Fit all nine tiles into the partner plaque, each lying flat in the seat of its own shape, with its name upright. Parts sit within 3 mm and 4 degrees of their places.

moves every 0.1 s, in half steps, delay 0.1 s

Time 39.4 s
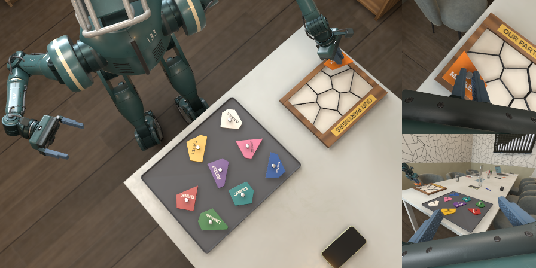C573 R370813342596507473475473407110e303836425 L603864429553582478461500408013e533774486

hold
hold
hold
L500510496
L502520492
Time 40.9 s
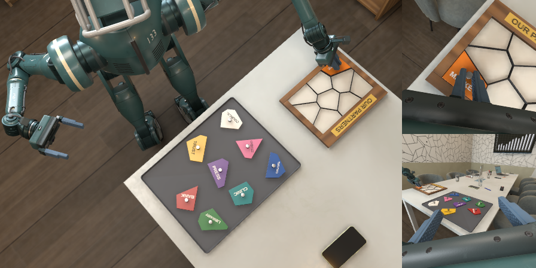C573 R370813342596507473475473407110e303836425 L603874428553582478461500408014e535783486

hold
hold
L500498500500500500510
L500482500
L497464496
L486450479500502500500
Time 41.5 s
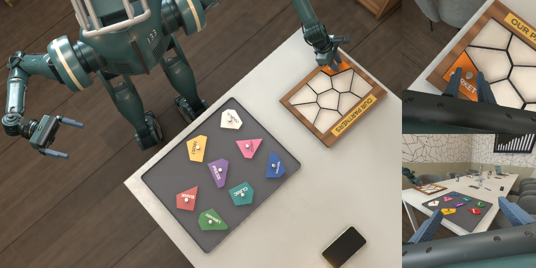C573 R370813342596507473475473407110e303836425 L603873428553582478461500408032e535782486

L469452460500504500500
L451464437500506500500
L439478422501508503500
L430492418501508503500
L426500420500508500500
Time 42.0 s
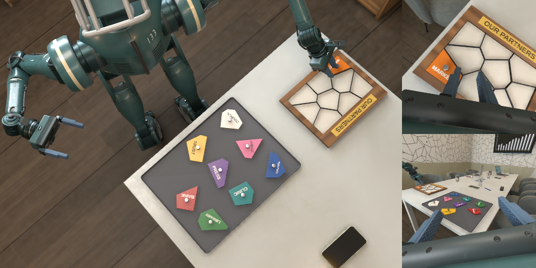C573 R370813342596507473475473407110e303836425 L593862415551582476457500410032e534779486

L422500420500510500500
L422500425499510502500
L418500427499510502500
L415500428500510500500
L413500432500510500500
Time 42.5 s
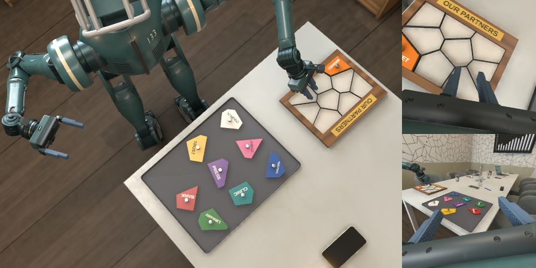C573 R370813342596507473475473407110e303836425 L571862394548583471449500414032e537802483

L411500437501510503500
L409500441501510503500
L405502443500510500500
L404502447500510500500
L404500451500510500500
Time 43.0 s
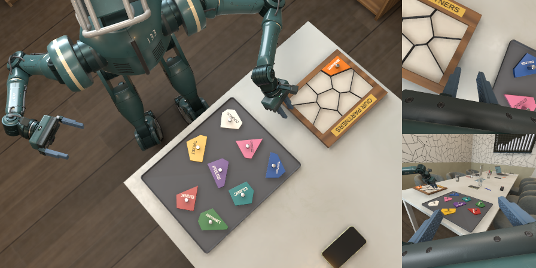C573 R370813342596507473475473407110e303836425 L547862377545583467441500419032e535827468

L400500454500510500500
L400500459501510503500e481536427
L397500464501510503500e490510426
L395500468500510500500e497492422
L394500471500510500500e494486419
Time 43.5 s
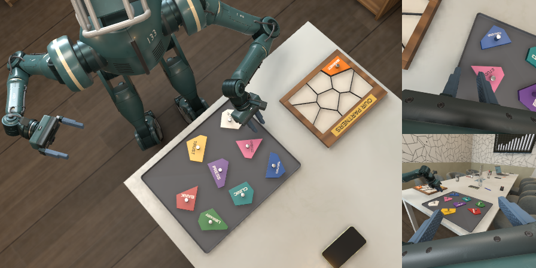C573 R370813342596507473475473407110e303836425 L520862364541584464434500425032e531837448

L392500475501510503500e489482416
L394500480501510503500e483480413
L395502483501510503500e478476410
L393502486501508503500e469470406
L394500489502508501500e464468408
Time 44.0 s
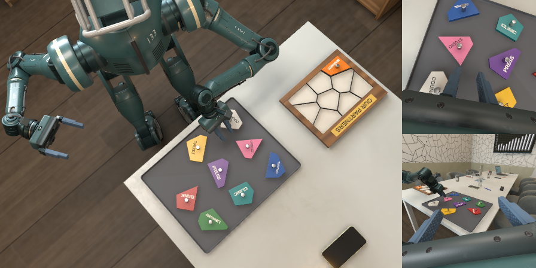C573 R370814342596507472475473407110e303837425 L490862358537584461427500431032e528832424

L403502493502508501500e460464415
L412506496501508503500e462460425
L434516498499506502500e469468446
L460522500500504500500e479480467
L482516500e488492485
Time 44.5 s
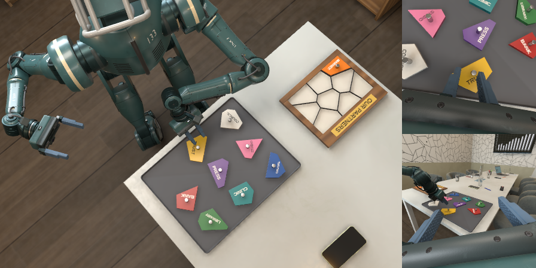C573 R370813342596507473475473407110e303836425 L466864355534584459423500436032e518823402

L494506499e497498496
hold
hold
L507512486e505488498
L513526471e505478494
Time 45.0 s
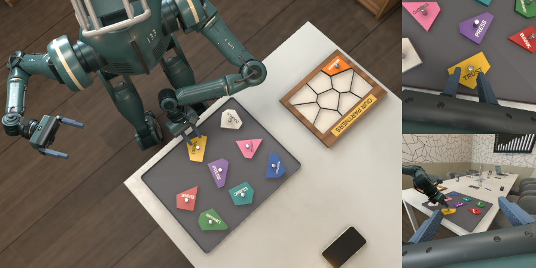C573 R370813342596507473475473407110e303836425 L463866355534585459423500437032e516822400

L512536472e504478493
L505542485500500500490e499486493
L501536494e499498497
L500522500e500502500
L499510502e502500501
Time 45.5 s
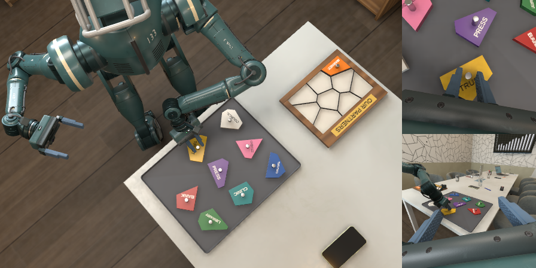C573 R370813342596507473475473407110e303836425 L465875350534585459423500437022e516818398

Le502500501
hold
L500500500500500500485
hold
hold
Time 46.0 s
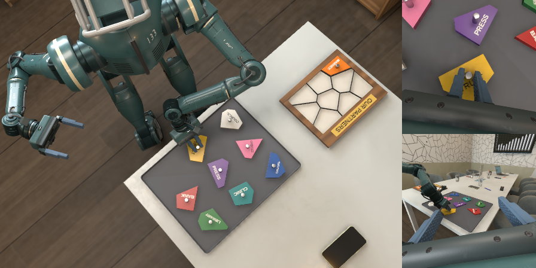C573 R370814342596507473475473407110e303836425 L465876350534585459423500437014e516818398

hold
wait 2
L500482500
L504462500500502500500
L521446497500504500500
L542444497502506501500
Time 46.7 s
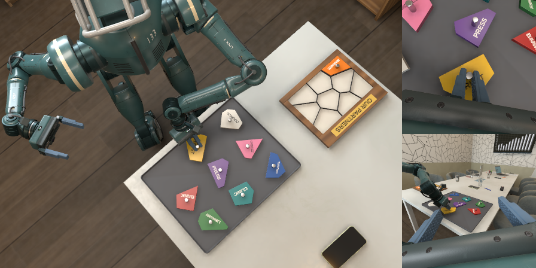C573 R370813342596507473475473407110e303836425 L466872350534585458422500437013e517816399

L569452497500510500500
L591466497500514500500
L603480500500514500500
L605490501500514500500
L604496503500516500500
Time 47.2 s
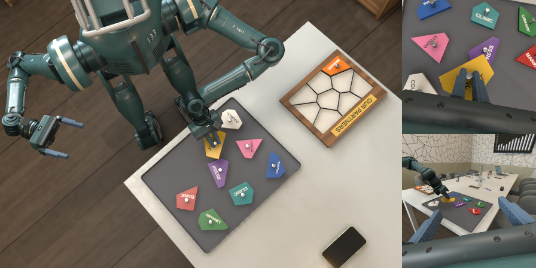C573 R370813342596507473475473407110e303836425 L485862350529585456416500445013e532807415

L603500505500516500500e540474594
L604500507500516500500
L605500510500516500500
L606500513500516500500
L605500515501516498500
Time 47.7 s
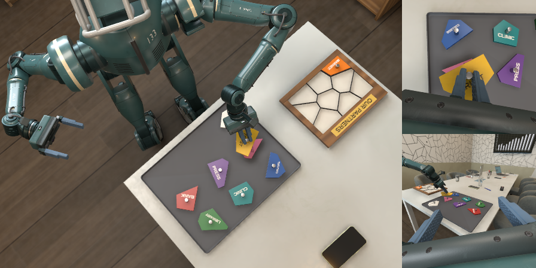C573 R370813342596507473475473407110e303836425 L514861352521585452409499459013e542801441

L603500518501516498500
L600500519500514500500
L603500523500514500500
L602500524500516500500
L601500526498516499500e498490535
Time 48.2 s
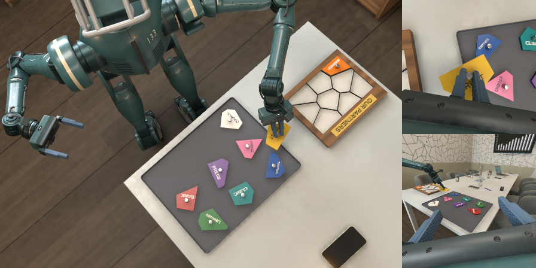C573 R370813342596507473475473407110e303836425 L542861357514585449404500472013e543800458

L602500529499516497500
L598498532501516498500
L599500534503518499500
L596500535501516498500
L592502535500516500500
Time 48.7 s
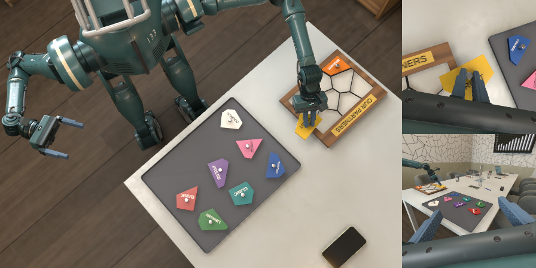C573 R370813342596507473475473407110e303836425 L570861366506585448401500487013e543799464

L578510532500514500500
L555520523501510498500
L529526513
L509526504
L502516501
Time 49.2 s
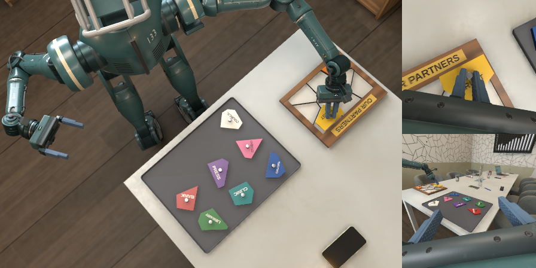C573 R370813342596507473475473407110e303836425 L588865373501585447400500497013e543802460

L500506500
hold
hold
L499516502499502502500
L499530502
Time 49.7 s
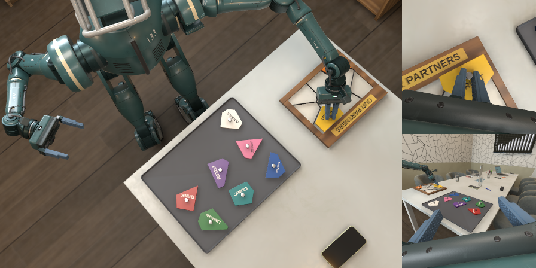C573 R370813342596507473475473407110e303836425 L588867373502585447400500497013e543802460

L499530502500500500500
L500518500
L500512500
L500510500
hold
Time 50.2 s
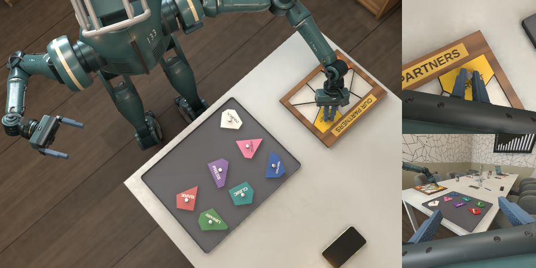C573 R370813342596507473475473407110e303836425 L588874373501585447400500498013e543805458

hold
hold
L500502500502500501510
L500502500502500501509
L500502500
hold
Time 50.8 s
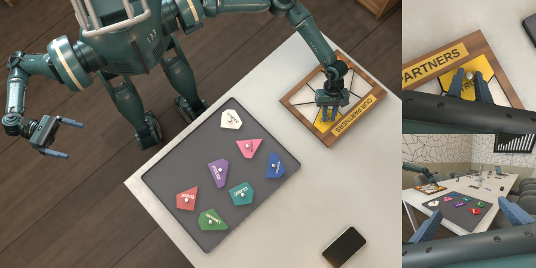C573 R370814342596507473475473407110e303836425 L588874373501585447400499498022e543805458

L500490500501500498510
L500472500
L488454492498500499500
L468448475
L447454458497502501500
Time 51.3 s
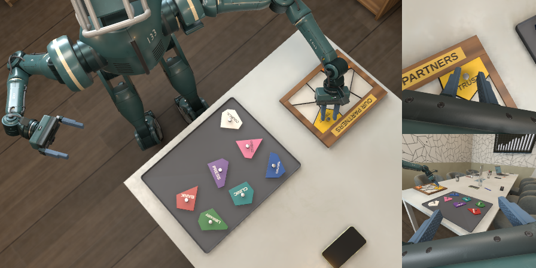C573 R370813342596507473475473407110e303836425 L586867372501585447400500498032e543803460

L428470443e502484492
L414486434497502501500e502486483
L411494433497502501500
L411498433497502501500
L413500434496502500500
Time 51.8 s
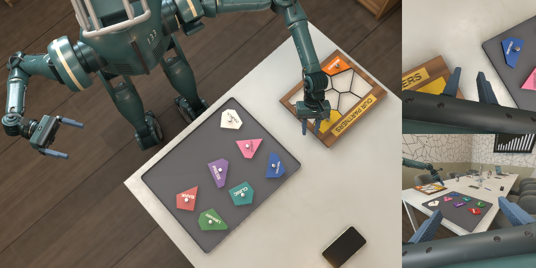C573 R370813342596507473475473407110e303837425 L565861356500584445400500499032e543800457

L411500433496504500500
L409500432
L411500433497502501500
L413500434497502501500
L410500434497502501500e487496433
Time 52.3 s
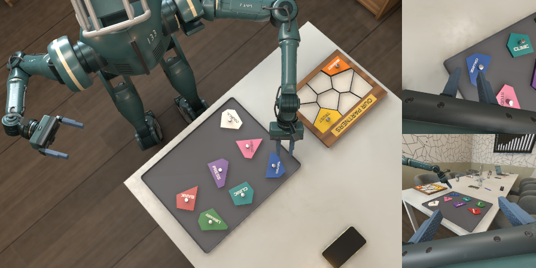C573 R370813342596507473475473407110e303837425 L541862337499582443400500502032e543800443

L410498434496502498500
L413498434496502498500
L413500434497502501500
L418502436497502501500
L421506443497502501500
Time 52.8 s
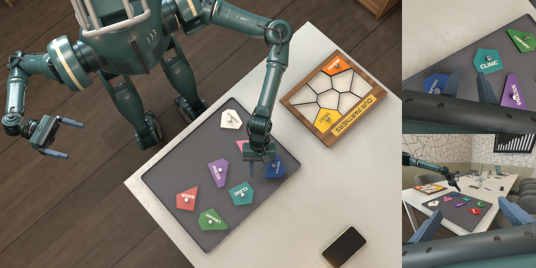C573 R370814342596507472475473407110e303836425 L517861318498581441400500504032e538801424

L438516455497502501500e472506450
L461526471
L481524484
L494514495
hold
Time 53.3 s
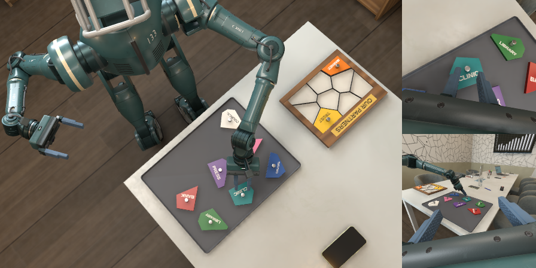C573 R370813342596507473475473407110e303837425 L505866309497580440400500505032e531804411

hold
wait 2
L501510485
L501522471
L499534475
L500540487498500499490
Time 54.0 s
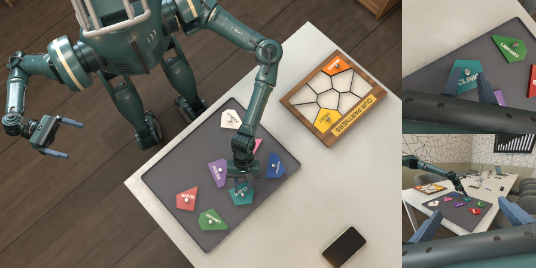C573 R370813342596507473475473407110e303837425 L505869306497580440400499505032e529805408

L502532496
L500522500
hold
hold
L500500500
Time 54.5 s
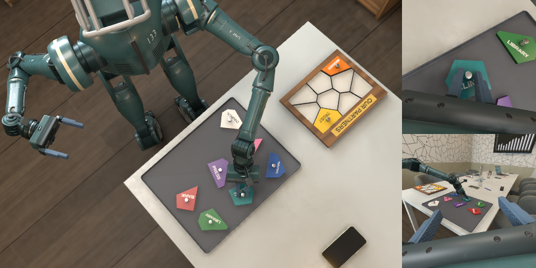C573 R370813342596507473475473407110e303837425 L505876304497579439400500505022e526809406

L500500500500500500485
hold
hold
hold
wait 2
L500482500
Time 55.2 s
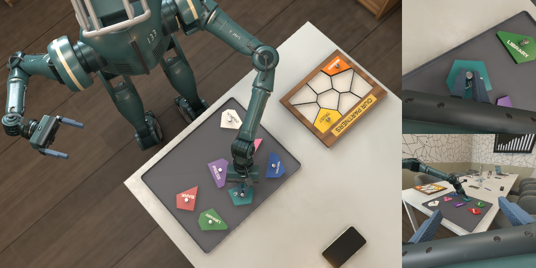C573 R370813342596507473475473407110e303837425 L505876304497579439400500505013e526809406

L503462504
L516444517
L530442538500498500500
L546454559500496500500
L558470576502494501500e545474579
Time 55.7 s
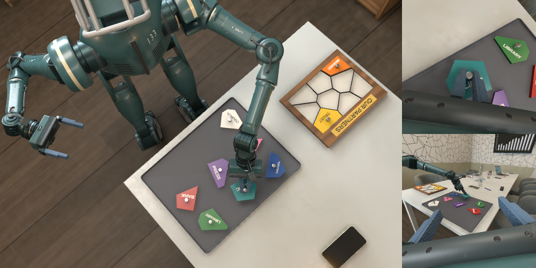C573 R370814342596507473475473407110e303837425 L508866309497579439400500504013e531804412

L567484585502494501500e543480589
L570494589500494500500e537488595
L567500585500494500500e529490593
L569500586500492500500
L568500588502492501500
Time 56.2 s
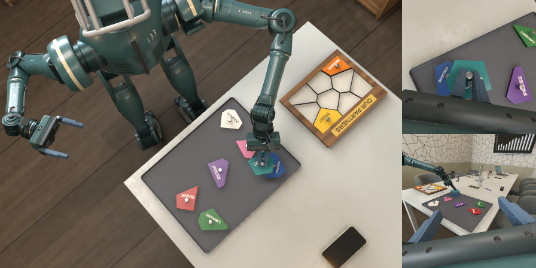C573 R370814342596507473475473407110e303836425 L526861331501579439400500499013e541799436

L566502587502494501500
L568502588500494500500
L568500588500494500500
L568500588500494500500
L568500588500494500500
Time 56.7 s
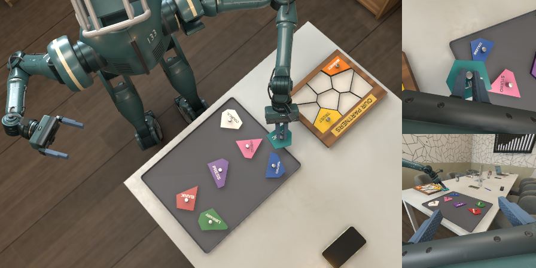C573 R370813342596507473475473407110e303836425 L544861356505579439400500492013e543799462

L568500588502494501500
L567500585502494501500
L567500585500492500500
L570500589500492500500
L568502588500494500500
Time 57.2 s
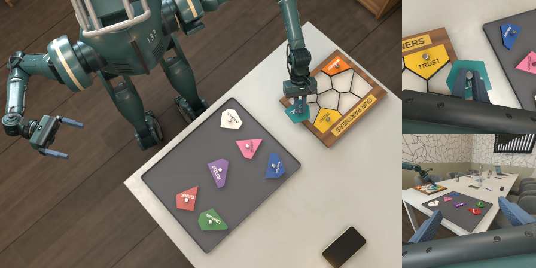C573 R370813342596507473475473407110e303836425 L562861380509579440401500486013e538797482

L568500588500494500500
L568500588500494500500
Re500498500 L567502585500494500500e481502533
L554510570503494499500e487506522
L541518552
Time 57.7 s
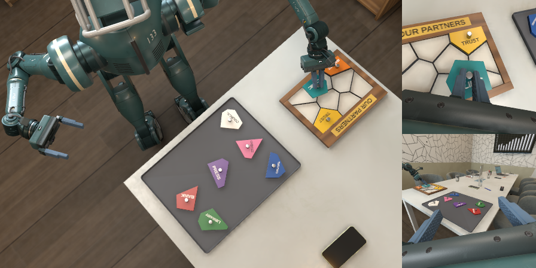C573 R370813342596507473475473407110e303836425 L581861404512579440402499480013e531796495

L521528529500498500500
L508528511
L500518500
hold
L500500500
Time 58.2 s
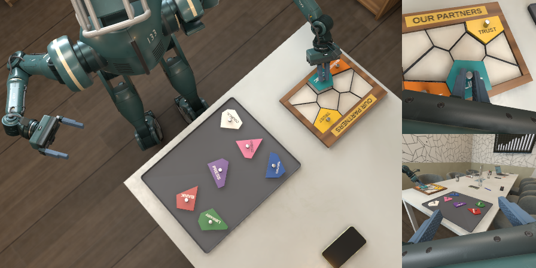C573 R370813342596507473475473407110e303836425 L586867412513579441402500478013e531796495

hold
L500502500
L500514500
L502526501
L502526501
L500518500
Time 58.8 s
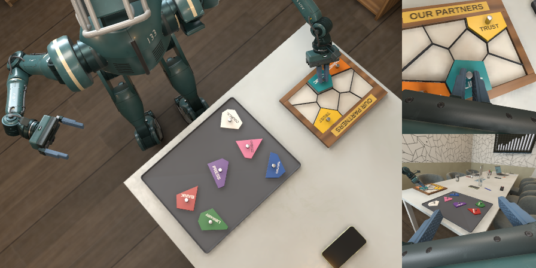C573 R370813342596507473475473407110e303836425 L586871412513580441402500478013e532797494

L500512500
L500510500
hold
hold
L500502500502500501510
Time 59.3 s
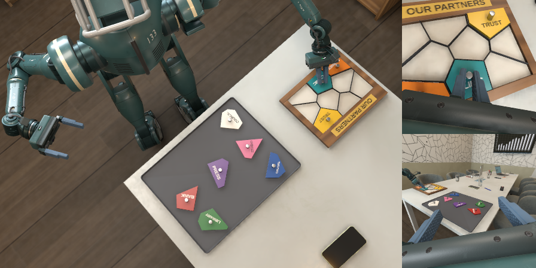C573 R370813342596507473475473407110e303836425 L586874412513579441402500478013e532797493

L500502500500500500509
L500502500500500500500
hold
hold
hold
